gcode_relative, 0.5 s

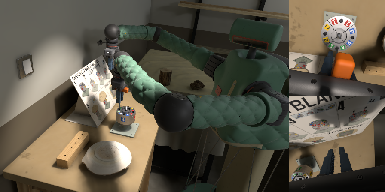R 707 -359 241, 0 0 -100, -43 -90 0, 14. L 682 -78 171, 0 0 -100, 49 87 0, 19. Camera 823 977 739, -22 -87 -45, -98 20 10

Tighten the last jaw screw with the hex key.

T1 G91 G1 X0.4 Y0.2 Z-0.2
T2 G91 G1 X0.4 Y-0.6 Z6.6 A0.2 B-0.1 C-20.2 S0.0
